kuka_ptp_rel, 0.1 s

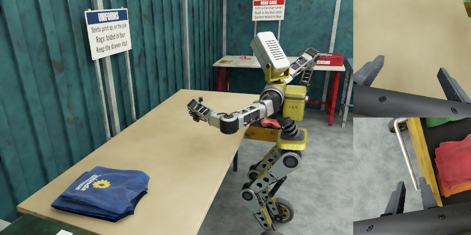R joints 47 147 -124 107 144 -40 -173, -80 -524 811, 12 17 -98, 99 -8 11, 27. L joints 78 63 -77 101 122 -67 -74, 442 171 937, 0 -70 -71, -97 18 -18, 100. Torso joints 346. Base. Camera -108 1711 1620, 40 -84 -37, -91 -41 -5

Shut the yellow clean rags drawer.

R: PTP_REL {A1 2.46, A2 0.13, A3 -0.87, A4 -0.56, A5 -2.20, A6 -0.39, A7 0.66}
